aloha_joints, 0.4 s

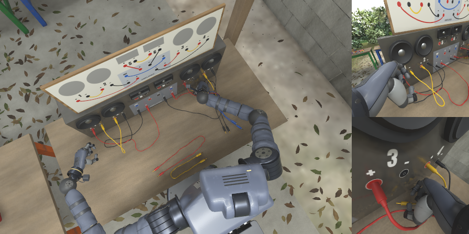R joints 39 35 -59 81 10 -71 112, 628 -268 36, 28 19 -94, 55 -83 0, 11, tips 17 29 106, 17 66 108, 7 43 74, -10 40 66, -21 39 60. L joints -4 59 9 88 112 -54 -30, 507 418 205, 15 -57 -81, -93 19 -31, 12, tips 17 -28 106, 17 -66 108, 7 -44 74, -10 -40 66, -21 -39 60. Torso joints 805. Base. Camera 171 118 1355, 25 -13 -96, -47 -88 0
[-0.067, 1.035, 0.152, 1.534, 1.959, -0.937, -0.515, 0.12, 0.017, -0.028, 0.106, 0.017, -0.066, 0.108, 0.007, -0.044, 0.074, -0.010, -0.040, 0.066, -0.021, -0.039, 0.060, 0.681, 0.612, -1.028, 1.422, 0.175, -1.233, 1.947, 0.11, 0.017, 0.029, 0.106, 0.017, 0.066, 0.108, 0.007, 0.043, 0.074, -0.010, 0.040, 0.066, -0.021, 0.039, 0.060, 0.805, 0.000, 0.000, 0.000]

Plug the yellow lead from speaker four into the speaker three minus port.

[-0.067, 1.035, 0.151, 1.533, 1.959, -0.937, -0.515, 0.12, 0.017, -0.028, 0.107, 0.017, -0.066, 0.108, 0.007, -0.044, 0.074, -0.010, -0.040, 0.066, -0.021, -0.039, 0.059, 0.659, 0.587, -1.044, 1.338, 0.144, -1.121, 1.928, 0.12, 0.017, 0.028, 0.107, 0.017, 0.066, 0.108, 0.007, 0.044, 0.073, -0.010, 0.040, 0.066, -0.021, 0.039, 0.060, 0.805, 0.000, 0.000, 0.000]
